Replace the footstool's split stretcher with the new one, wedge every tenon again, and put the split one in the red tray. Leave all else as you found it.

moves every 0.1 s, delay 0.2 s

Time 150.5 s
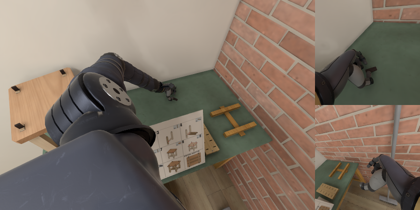C554 R621613243475565572595500532037t515511624i515582626m506544574r490541566l479539560e567601135 L529684405540590482458500409014t517474606i517433607m506457574r490460566l479461560e461582357 E558554

L500501500
L500506499
L501511499500501500500
L501511499
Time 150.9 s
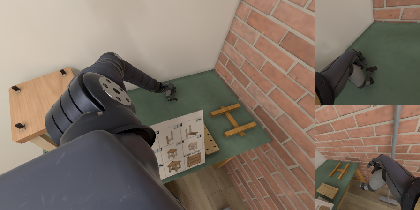C554 R621612244475565572595500532037t515511624i515582626m506544574r490541566l479539560e567601135 L529685405540590482458500409014t517474606i517433607m506457574r490460566l479461560e462582357 E558554

L500508500
hold
hold
L500500500
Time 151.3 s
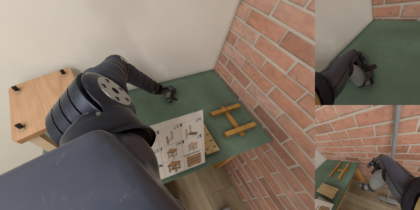C554 R621612243475565572595500532037t515511624i515582626m506544574r490541566l479539560e567601135 L529689405540590481458500409014t517474606i517433607m506457574r490460566l479461560e465584356 E558554

hold
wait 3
L500501500
hold
L500501500
